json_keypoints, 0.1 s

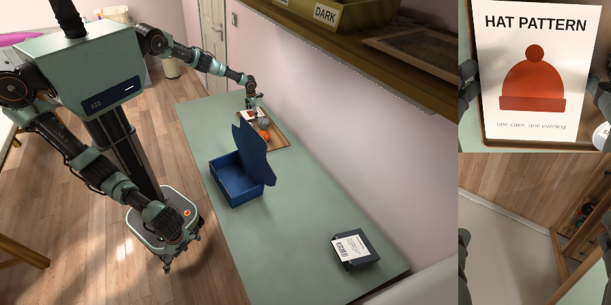R 573 -185 100, 0 0 -100, 0 100 0, 126, tips 0 -75 146, 12 74 147, -12 74 147. L 267 746 26, 6 13 -99, 83 -55 -2, 105, tips 0 60 146, 12 -62 146, -12 -62 146. Base. Camera 893 -293 925, -43 53 -73, 79 61 -2
{"right": {"points": [573.6, -184.7, 220.2, 573.4, -257.9, 100.3, 573.4, -111.8, 100.1], "thumb": [0.0, -74.9, 145.6], "index": [11.5, 73.6, 146.7], "middle": [-11.5, 73.6, 146.7]}, "left": {"points": [259.7, 730.6, 145.0, 319.3, 711.2, 25.1, 214.9, 780.1, 27.3], "thumb": [0.0, 59.7, 145.8], "index": [11.5, -62.4, 146.4], "middle": [-11.5, -62.4, 145.6]}, "base": [0.0, 0.0, 0.000]}

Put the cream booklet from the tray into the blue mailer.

{"right": {"points": [573.8, -184.5, 220.3, 573.6, -257.6, 100.4, 573.7, -111.5, 100.2]}, "left": {"points": [259.1, 730.1, 142.7, 318.1, 711.2, 23.7, 217.7, 777.2, 24.1], "thumb": [0.0, 58.4, 145.7], "index": [11.5, -62.8, 146.4], "middle": [-11.5, -56.5, 146.8]}, "base": [0.1, 0.0, 0.000]}
